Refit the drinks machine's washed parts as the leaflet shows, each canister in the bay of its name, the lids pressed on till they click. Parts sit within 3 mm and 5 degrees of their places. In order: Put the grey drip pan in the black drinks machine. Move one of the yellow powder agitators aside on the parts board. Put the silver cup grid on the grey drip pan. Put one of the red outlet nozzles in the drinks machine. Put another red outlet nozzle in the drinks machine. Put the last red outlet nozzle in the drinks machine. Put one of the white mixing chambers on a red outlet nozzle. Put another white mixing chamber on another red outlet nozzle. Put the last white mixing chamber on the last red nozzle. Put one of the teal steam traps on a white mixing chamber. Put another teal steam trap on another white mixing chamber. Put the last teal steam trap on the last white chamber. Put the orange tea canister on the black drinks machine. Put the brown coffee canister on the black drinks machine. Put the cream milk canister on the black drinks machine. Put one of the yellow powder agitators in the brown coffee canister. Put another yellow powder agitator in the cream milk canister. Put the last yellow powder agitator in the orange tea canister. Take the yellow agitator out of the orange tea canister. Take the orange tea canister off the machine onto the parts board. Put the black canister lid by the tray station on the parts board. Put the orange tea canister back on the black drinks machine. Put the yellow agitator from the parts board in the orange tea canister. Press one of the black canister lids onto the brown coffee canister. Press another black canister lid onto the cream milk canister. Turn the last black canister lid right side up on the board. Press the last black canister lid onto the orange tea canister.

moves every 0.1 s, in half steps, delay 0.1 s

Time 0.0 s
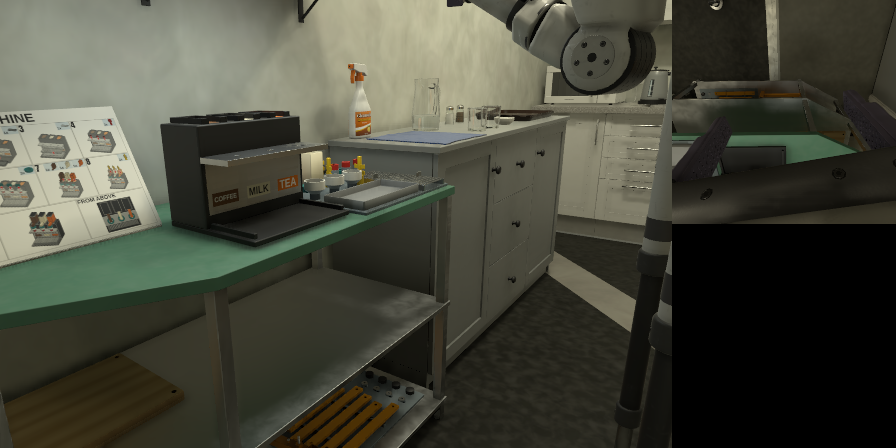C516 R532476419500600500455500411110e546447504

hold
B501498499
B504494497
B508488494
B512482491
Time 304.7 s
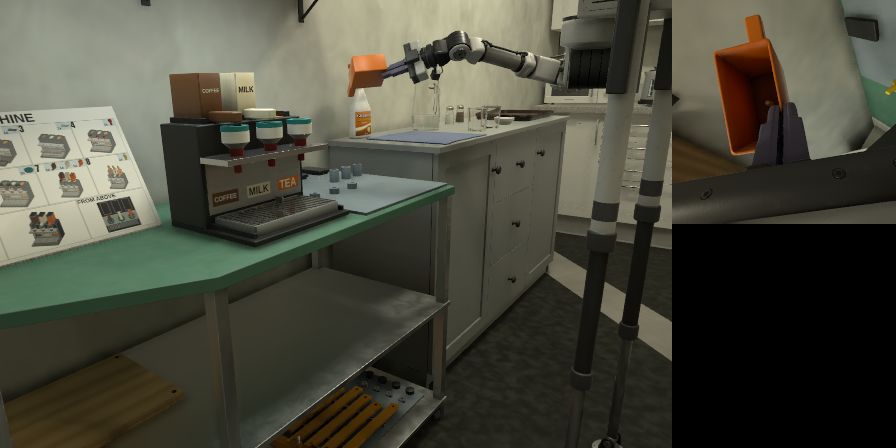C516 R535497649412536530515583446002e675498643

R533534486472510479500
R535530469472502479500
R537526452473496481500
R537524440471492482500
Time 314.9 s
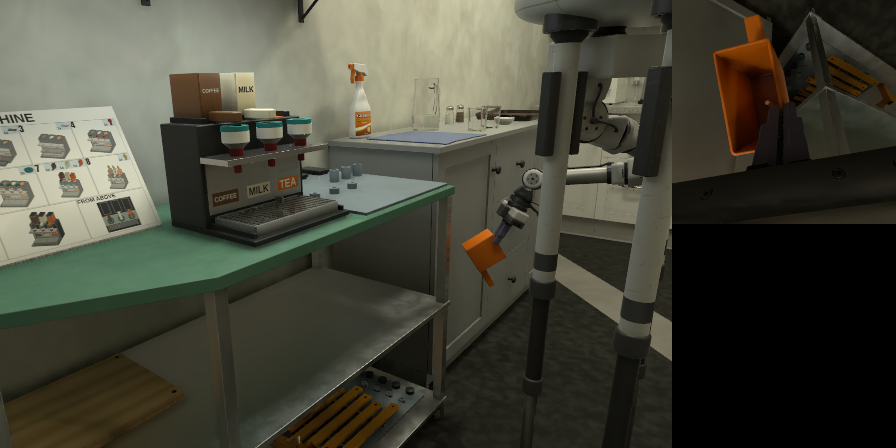C516 R624629635456589505506509401002e724560583

R485500494500494500500 B501507484
R486500496501494502500 B501507485
R486498496503494501500 B500506487
R488498495500496500500 B500505488
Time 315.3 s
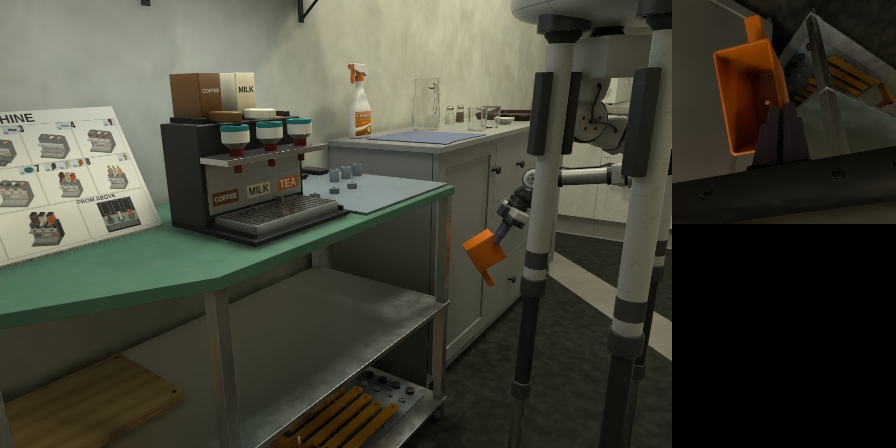C516 R624629636456589506506509401002e724560582

R491498496500496500500 B500504490
R492500498 B501504492
R494500497500498500500 B501503493
R495498498500498500500 B500502495
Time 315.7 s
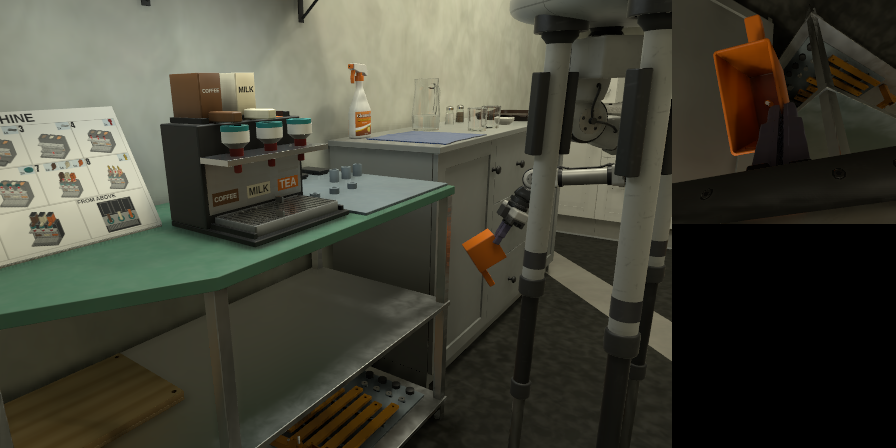C516 R624629635456590506505509401002e724561582

R497498499 B500502496
hold
hold
hold
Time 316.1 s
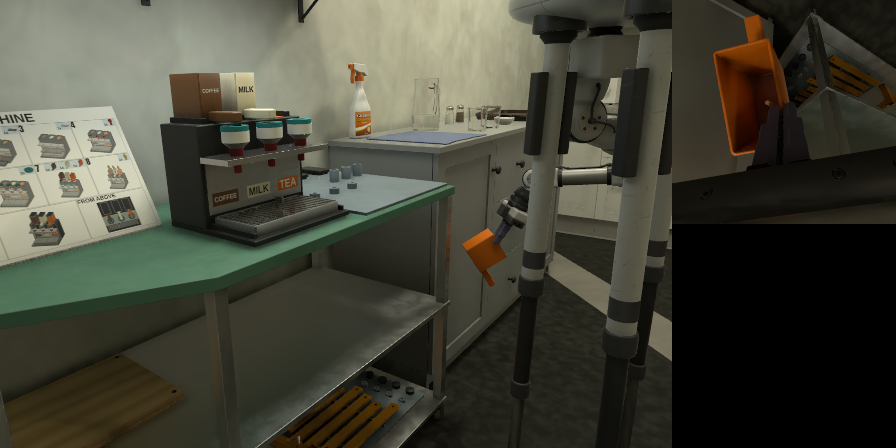C516 R624629635456590506505509401002e724561582

hold
R500500500
R500506500
R500512500e500514500
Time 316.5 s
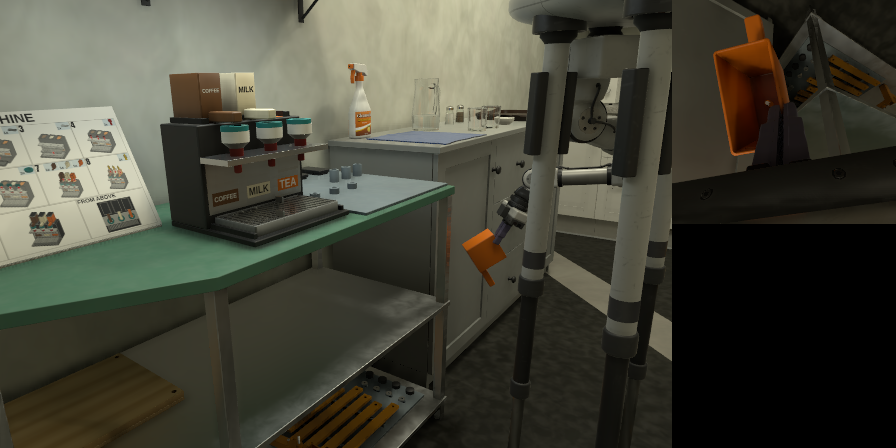C516 R625630635456590506505509401002e724561581

R500520500e500524500
R500528500e500532500
R500536500e500536500
R500544500e500542500
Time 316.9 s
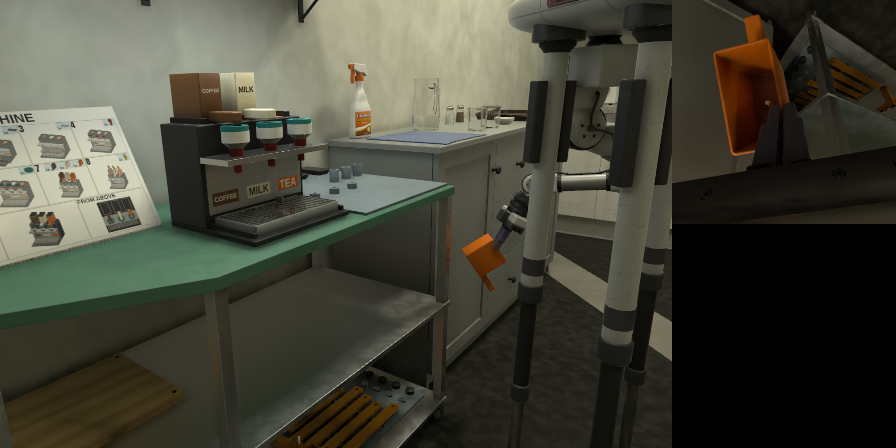C516 R624636635456590506505509401002e724567582

R500550500e499546498
R500550500e499546498
R500548500e499546498
R500544500e500544500
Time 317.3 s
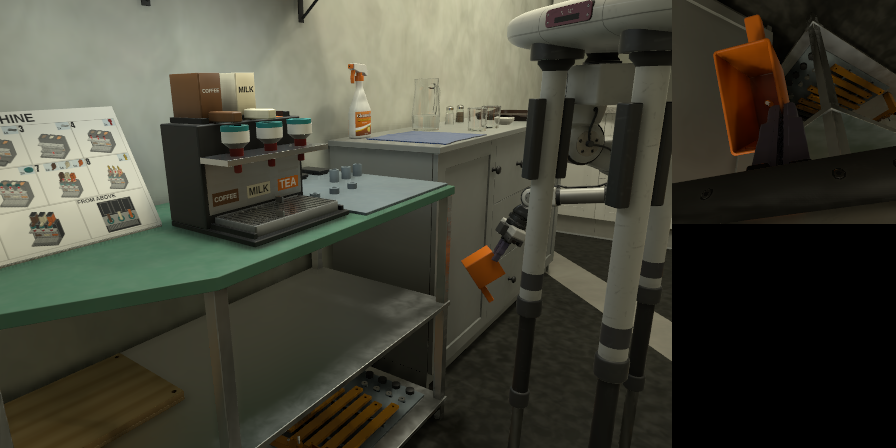C516 R624646635456590506505509401002e724577582

R500544500e500544500
R500544500e500544500
R500544500e499544498
R500538500e502540499
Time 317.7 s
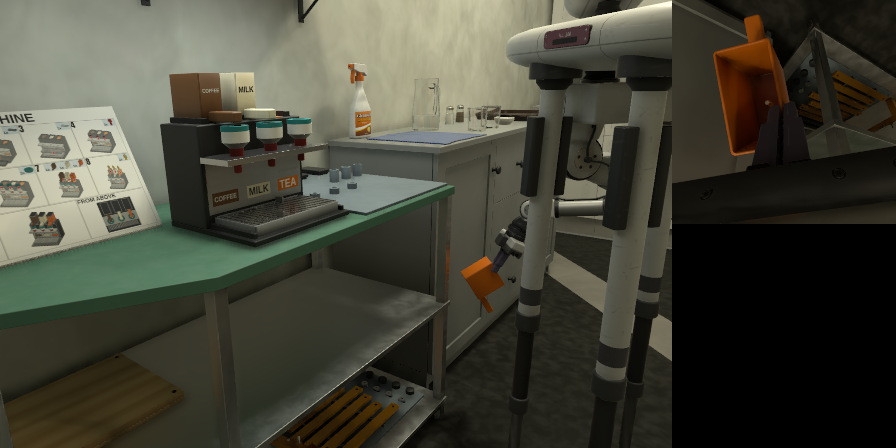C516 R624656635456590506505509401002e724586582

R500538500e502542499
R500542500e500544500
R500546500e499546498
R500544500e499544498
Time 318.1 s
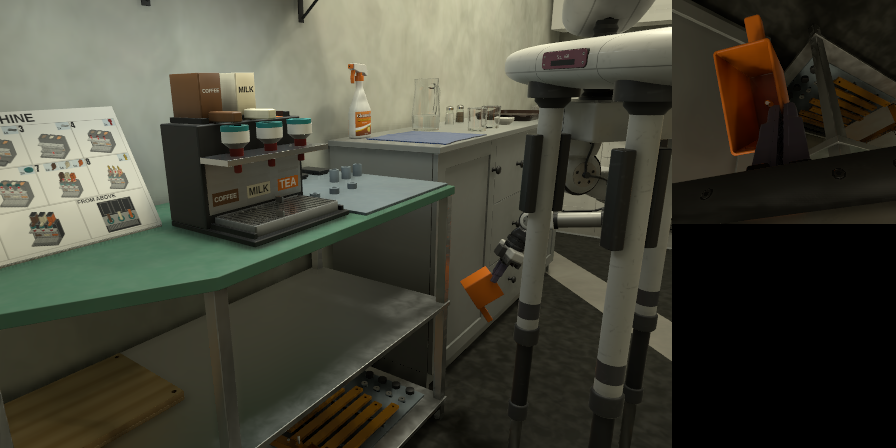C516 R624665635456590506505509401002e724595582

R500540500e500542500
R500542500e500542500
R500542500e500542500
R500540500e501542497
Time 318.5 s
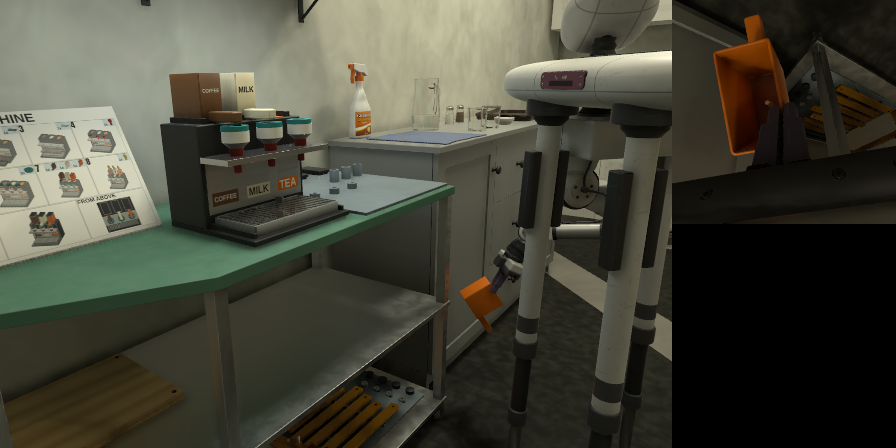C516 R624674635456590506505509401002e724604582

R500538500e502540499
R500542500e500542500
R500544500e500544500
R500544500e499546498
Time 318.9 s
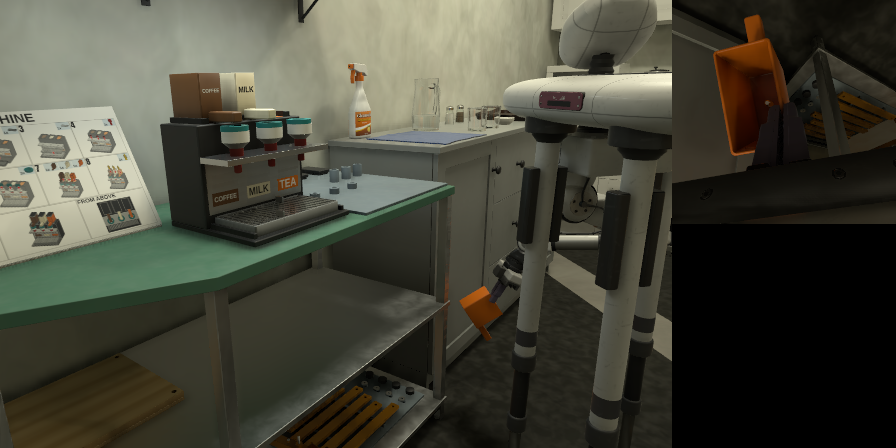C516 R624683635456590506505509401002e724613582

R501542502e499544498
R501538502e502540499
R500540500e502542499
R499542498e500544500
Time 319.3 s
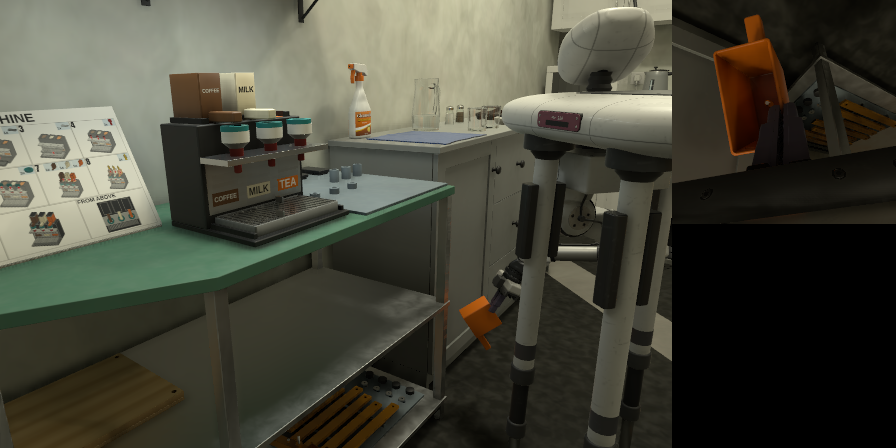C516 R624692636456590506505509401002e724622582

R500546500e499546498
R500542500e500542500
R500542500e500542500
R500540500e502542499
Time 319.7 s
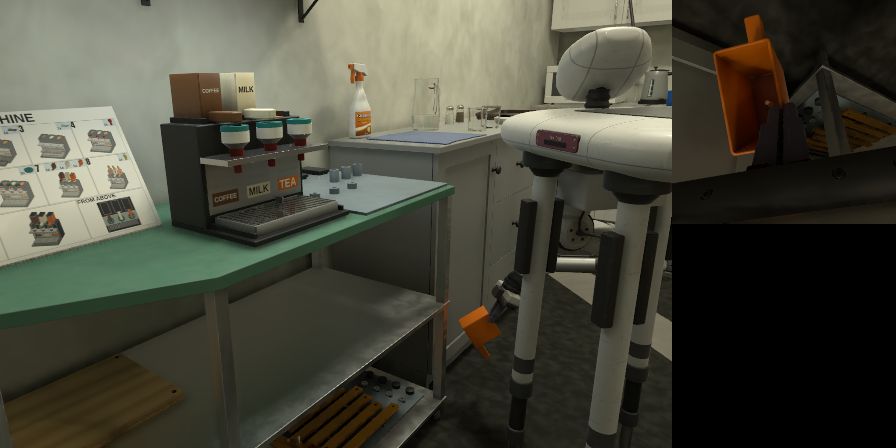C516 R624701635456590506505509401002e724631582

R500538500e502542499
R502532499e502540499
R500524500e502530499
R500516500e500518500
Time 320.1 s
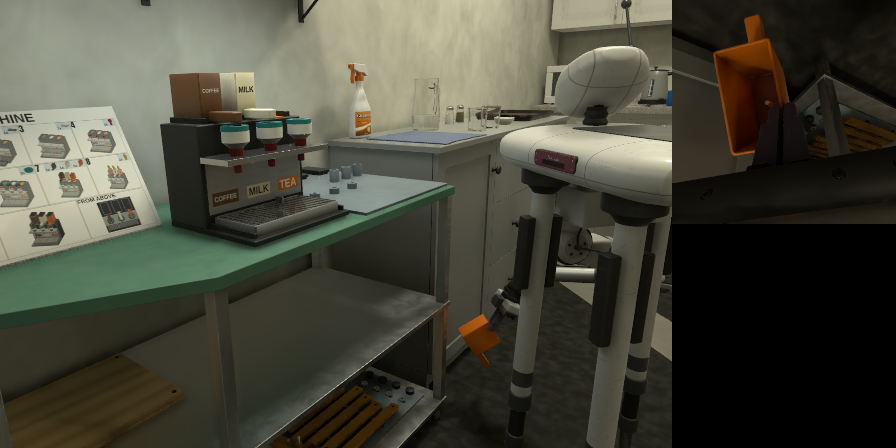C516 R625708635456590506505509401002e724639582

Re499508498
hold
hold
hold
hold
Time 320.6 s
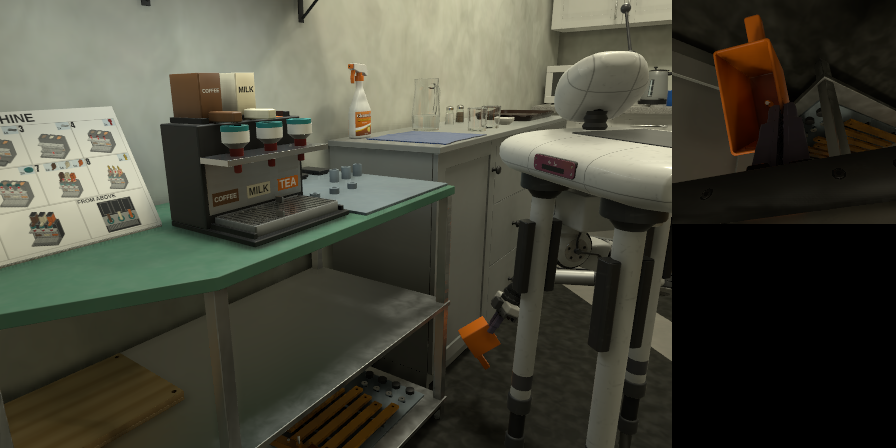C516 R624709635456590506505509401002e724640581

R500508500e500506500
R500520500e500518500
R500528500e500528500
R500524500e500526500
hold
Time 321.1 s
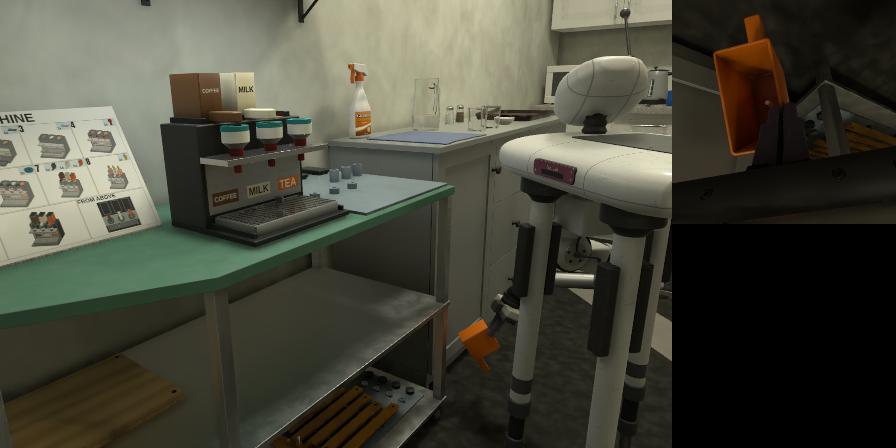C516 R624713635456590506505509401002e724645582

hold
hold
hold
hold
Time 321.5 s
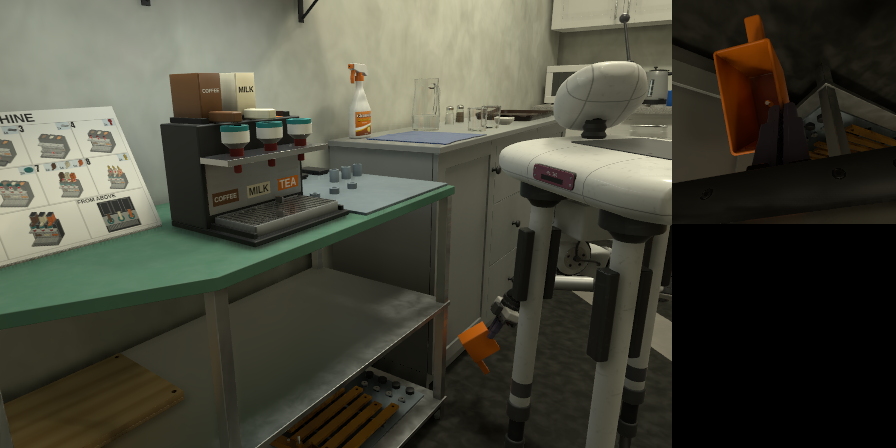C516 R624714635456590506505509401002e724645582

R485492502497500504500
R469482501492498507500
R461478499491498508500
R460478497492498507500
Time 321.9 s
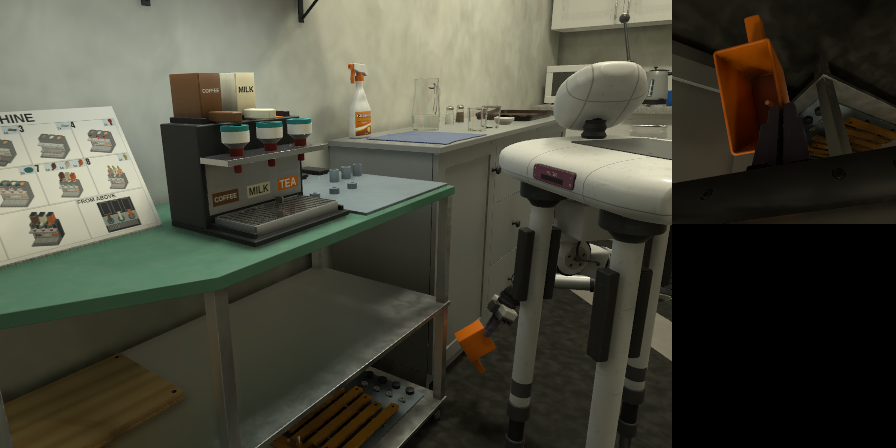C516 R620711636454589502506506400002e723646584

R459480496494500506500
R458482494494500506500
R458484494494500506500
R458486494494498506500
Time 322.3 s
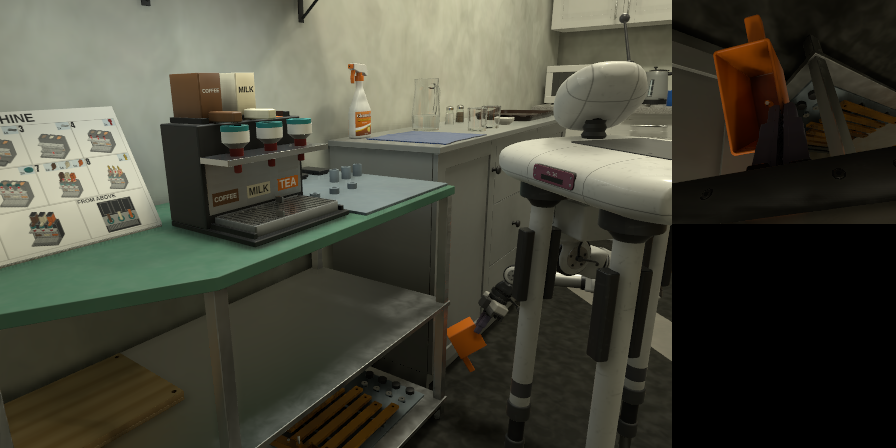C516 R610707635450586497506500400002e719649592

R455490493497500506500
R456492495499500507500
R456492495502500508500
R454494496503498510500
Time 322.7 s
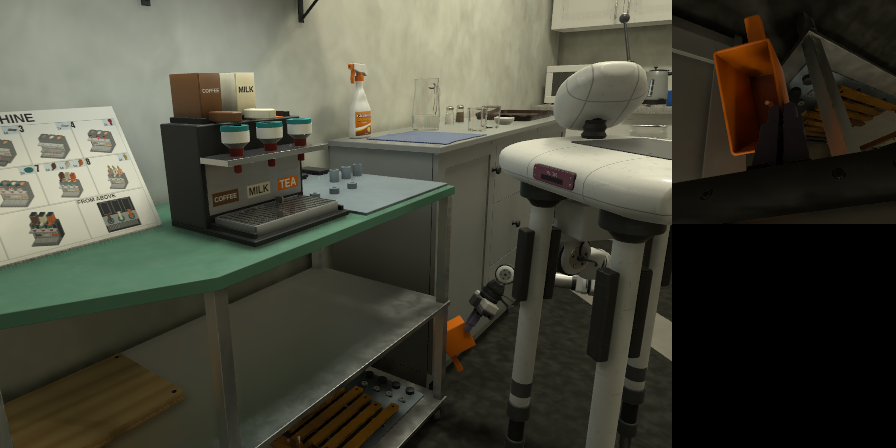C516 R602706634447584496506499400002e715652595

R455496493503498510500
R460496495505496509500
R475496496504498507500
hold
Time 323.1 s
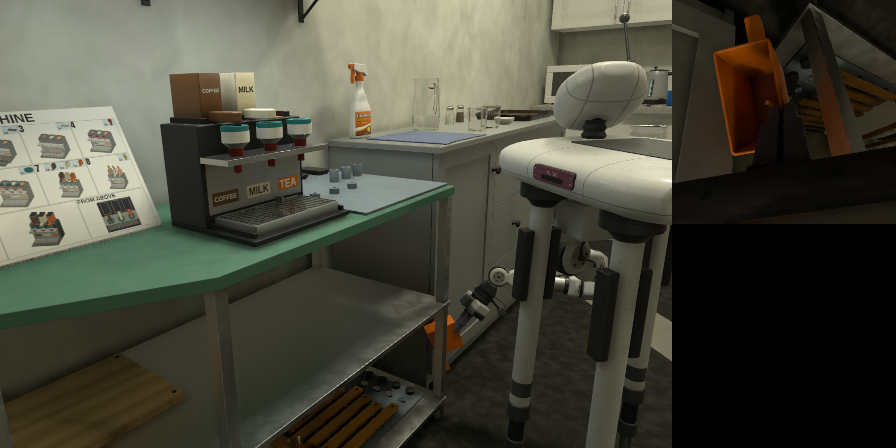C516 R593705632441581497508503400002e711657598

R500500500
hold
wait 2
Re501488511
Re506466524
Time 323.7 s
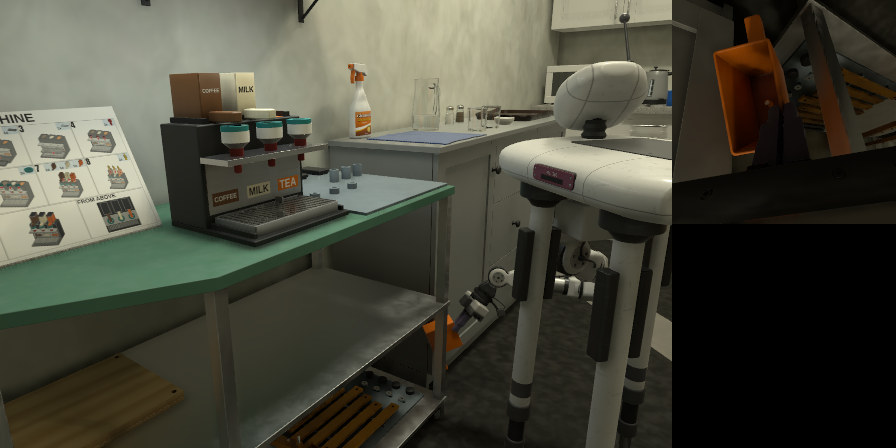C516 R593705632441581497508503400002e711656598

R499500498e511444540
Re510436543
Re505448534
hold
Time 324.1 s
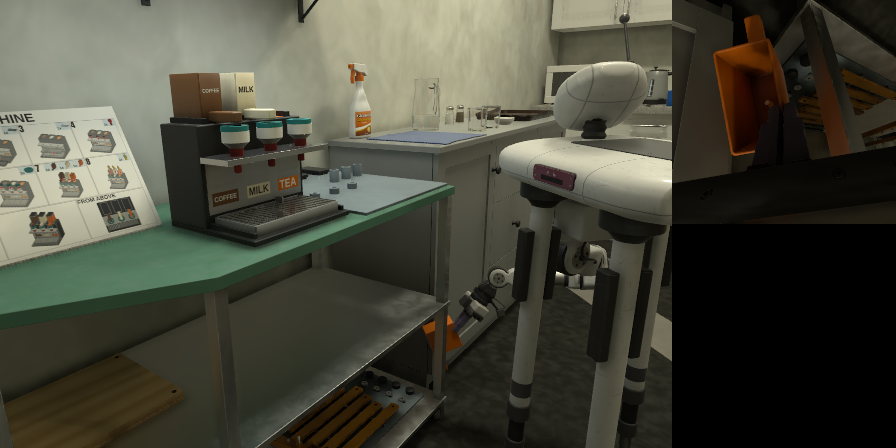C516 R593705632441581497508503400002e713648604

hold
hold
R495500496501496502500
R489502492502492503500
R484504493502492503500
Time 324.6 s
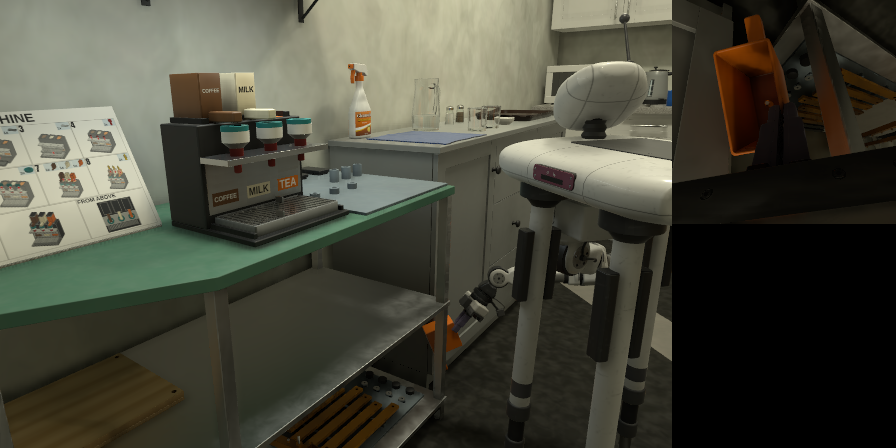C516 R592705632441580497510503401002e712644607

R484504493502492503500
R483506491502492503500
R484506493503490505500
R484506495505490504500
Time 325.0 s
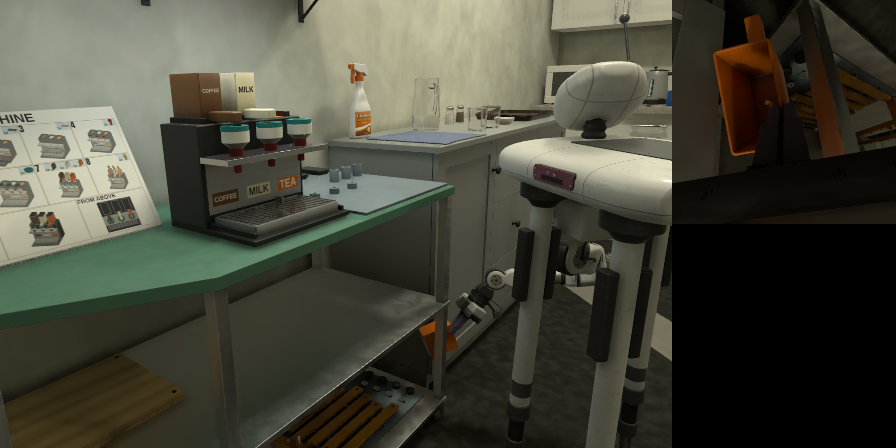C516 R589706630439579494516505401002e710646609

R484506495504492503500
R484508495504492503500
R485510497504492503500
R483510498504492503500
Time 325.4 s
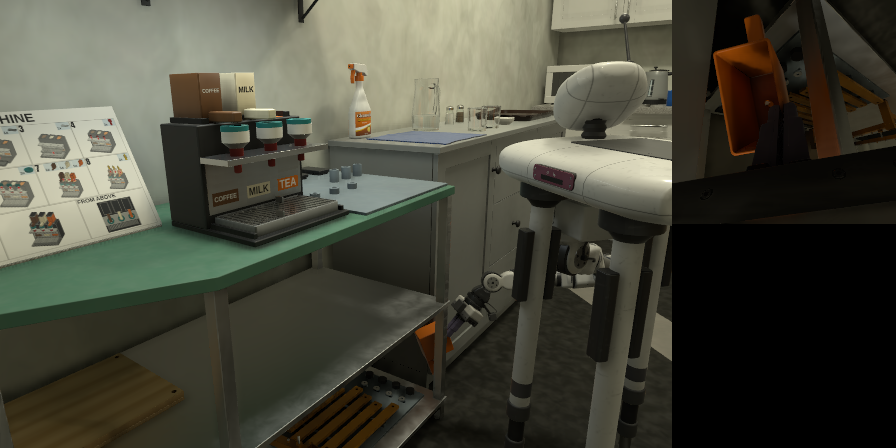C516 R585708629438578492522508403002e708647611

R483510498504492503500
R483510498504492503500
R486510499505492504500
R486508499505492504500
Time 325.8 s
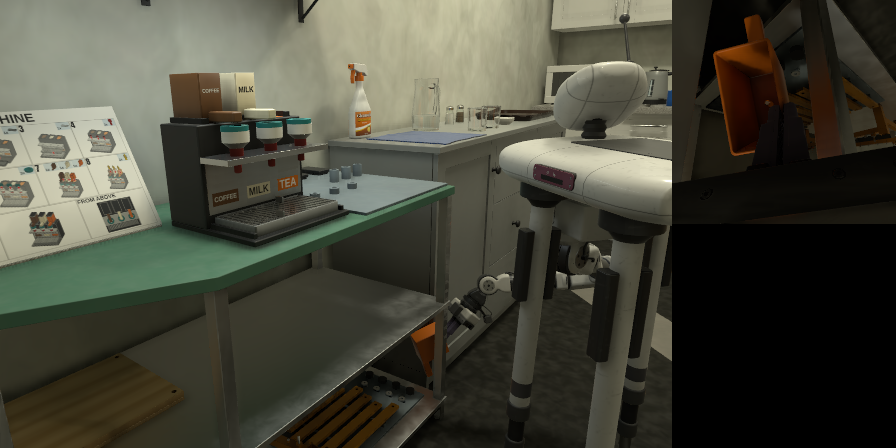C516 R582710629437577490528511405002e705649613

R487508501504492503500
R487506501505492502500
R487504501505492502500
R486504499505492502500
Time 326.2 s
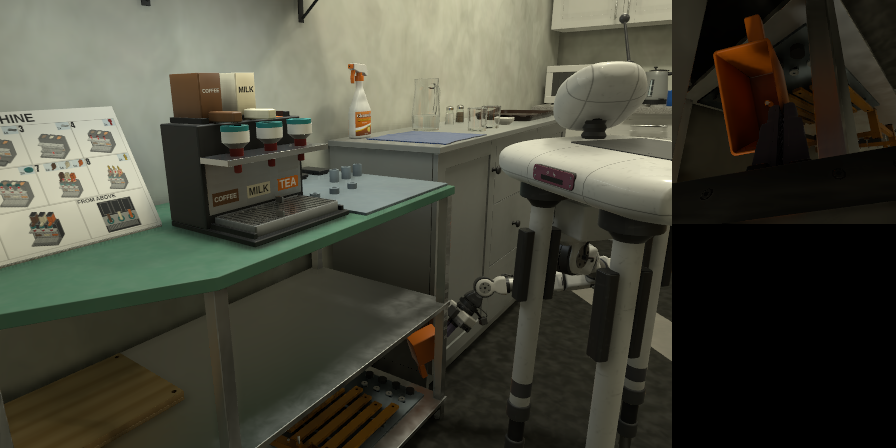C516 R579712629437577489533514407002e703650615

R486502499506492503500
R488500500506492503500
R488500500506492503500
R491500500505492502500
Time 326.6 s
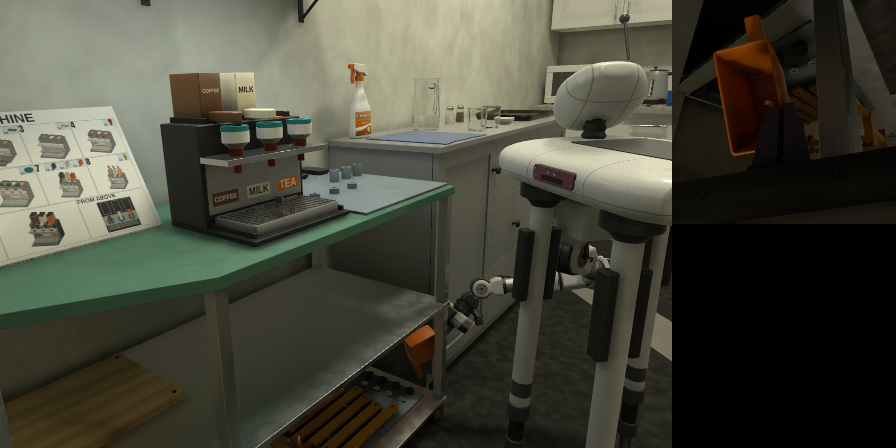C516 R576713629436576488539519410002e700650617

R491502500505494502500
R494502501505494502500
R496502500505494502500
R498500501507492501500
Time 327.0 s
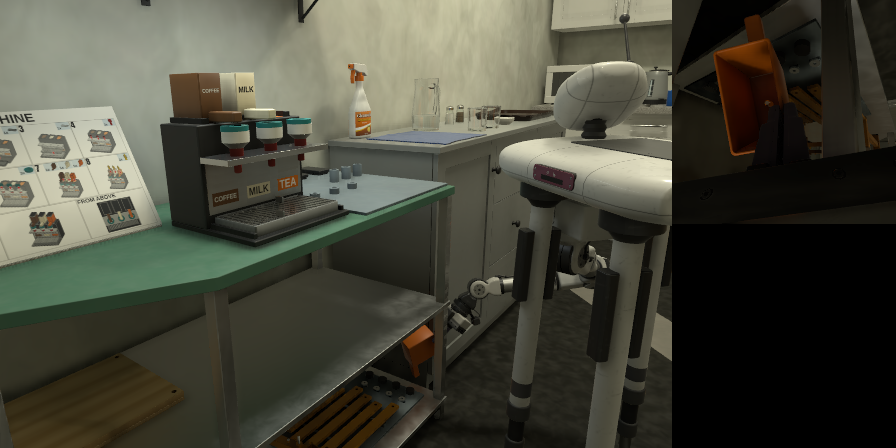C516 R575713629436576488543522412002e699650619

R499502503507492501500
R499502503507494501500
R498502501506494499500
R498500501506492499500
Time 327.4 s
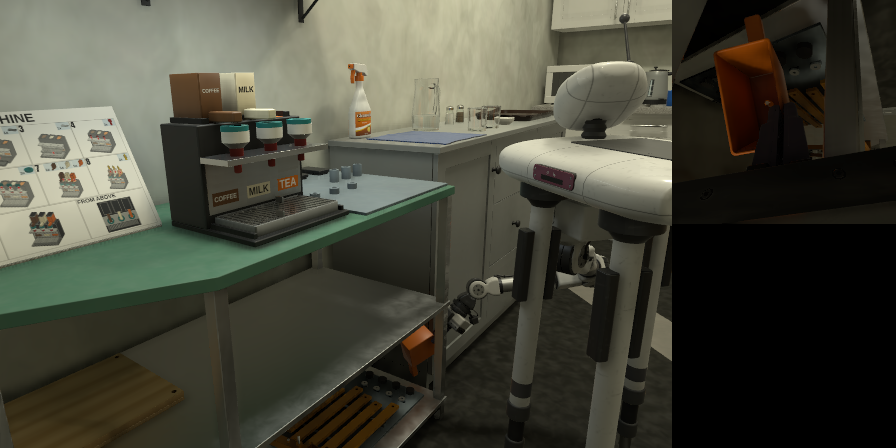C516 R574714629437577489547527416002e698649620

R501502502506492499500
R501502502507494501500
R501502502506494499500
R501500502506494499500
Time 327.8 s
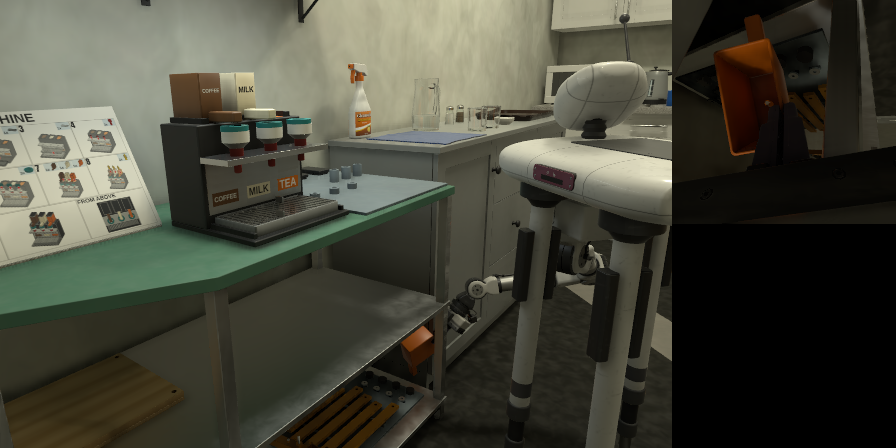C516 R574714630438578489552530420002e697648622

R501500502506494499500
hold
hold
hold
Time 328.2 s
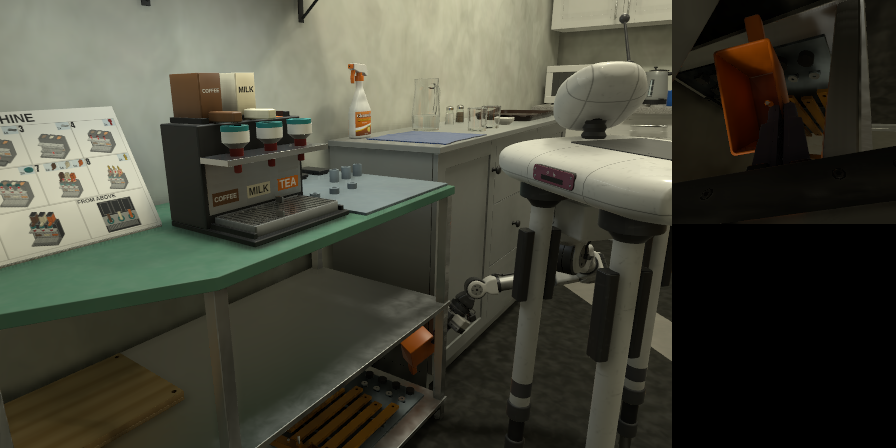C516 R574714630440579489555532423002e697647623

Re498490505
Re495474516
R500500500e495472519
hold
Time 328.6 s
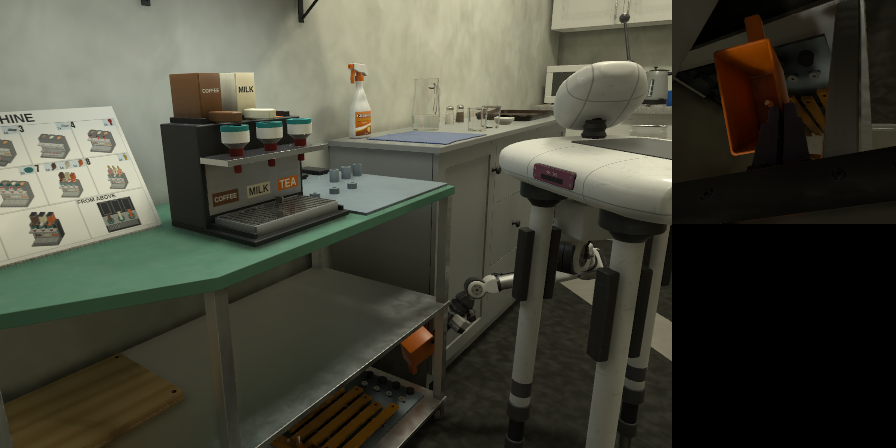C516 R574714630440579490555532423002e696644624

hold
hold
hold
R500500500503498501500
R500500500504496500500
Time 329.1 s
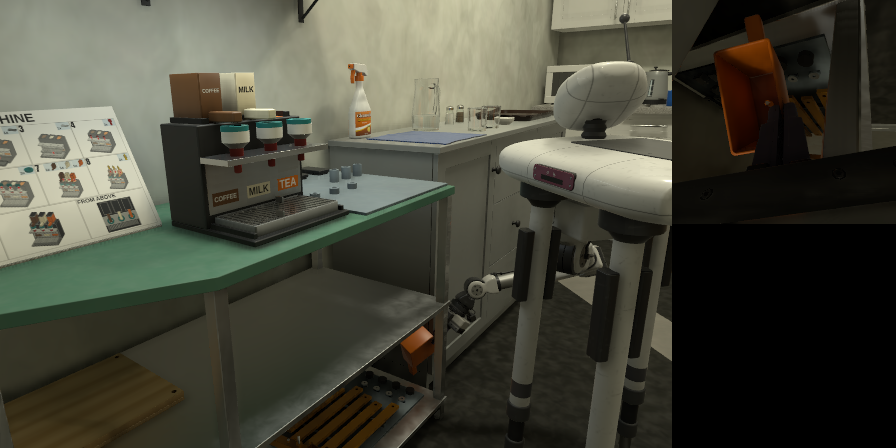C516 R574714630440579490555532423002e696643625

R500500500506494499500
R501500502506494499500
R501500502506494499500
R501502502505494497500
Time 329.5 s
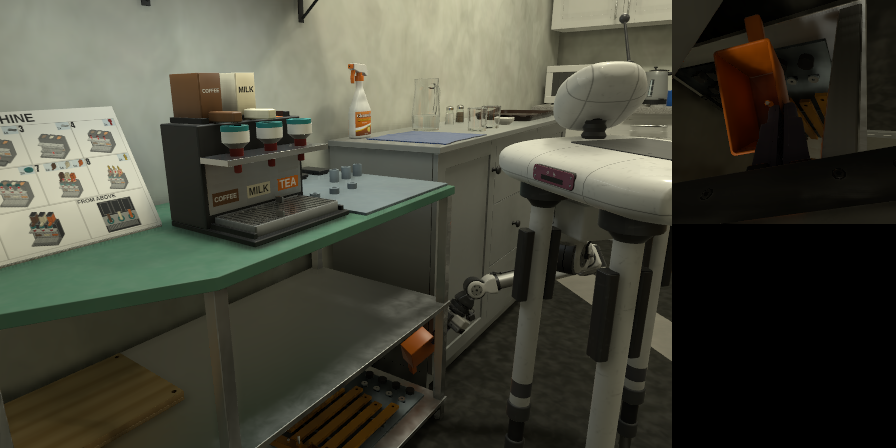C516 R574715630441580491559535427002e695642627

R498502501505494497500
R498500501506494499500
R501500502506494499500
R501500502506494499500
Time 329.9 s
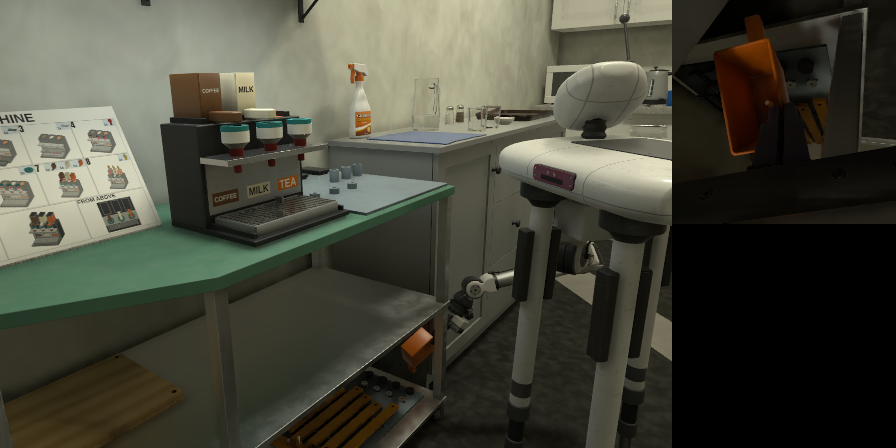C516 R574715630443582491562536431002e694641628

R501502502506494499500
R498502501504496500500
R499502503504496500500
R499500503506494499500
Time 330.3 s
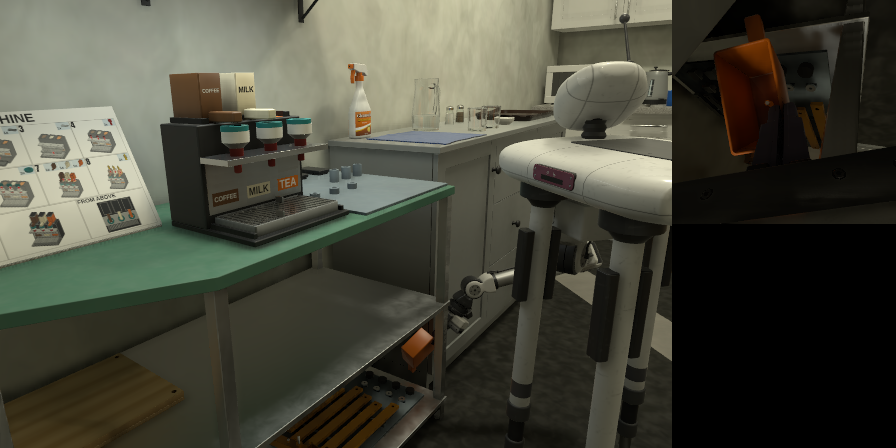C516 R574715631444583492566538435002e693640629

R499500503505494497500
R497500502505494497500
R497502504506494499500
R499500503507494501500
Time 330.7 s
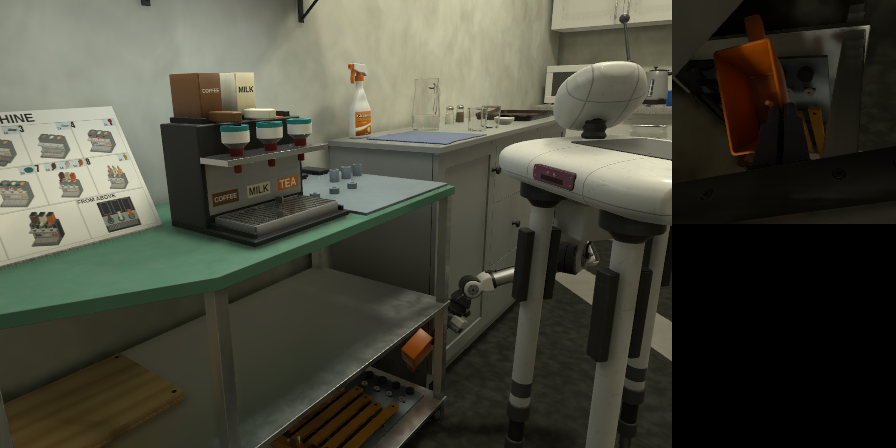C516 R574716632446584493569539440002e691638631

R499500503506496499500
R497502504506496499500
R496502505504494500500
R497502504504494500500
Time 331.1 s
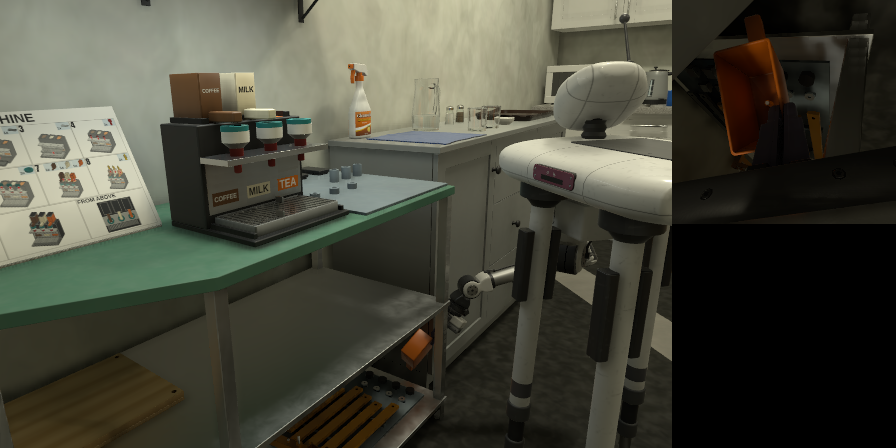C516 R573716632447585495572541444002e690638632

R496502505506494499500
R495502503506494499500
R495502503506496499500
R496502505506496499500
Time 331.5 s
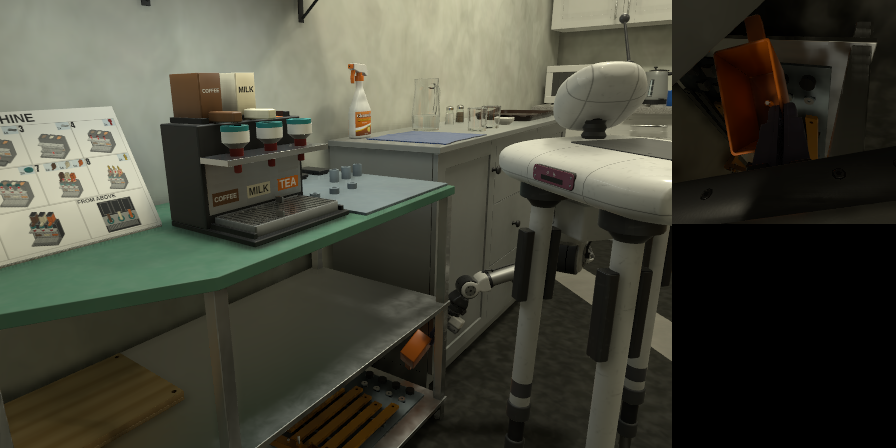C516 R572717633449586496575542449002e688637633

R496504505506494499500
R494504506506494499500
R494504506507496501500
R492504507507496501500
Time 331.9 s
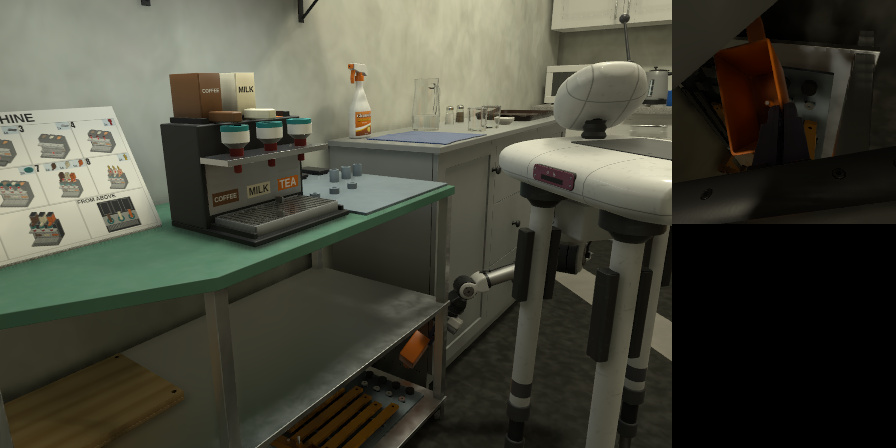C516 R571718634450586498577544453002e686637634

R492506507506496499500
R490506506506496499500
R488506507507496501500
R487508510507496501500
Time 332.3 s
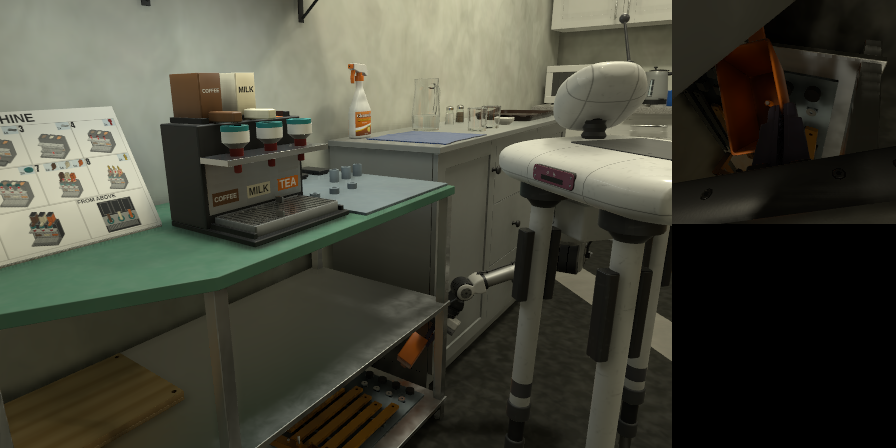C516 R569719636450587501579545458002e684638635

R485510511505498502500
R484510512505500502500
R483512510503502501500
R485514506501504502500
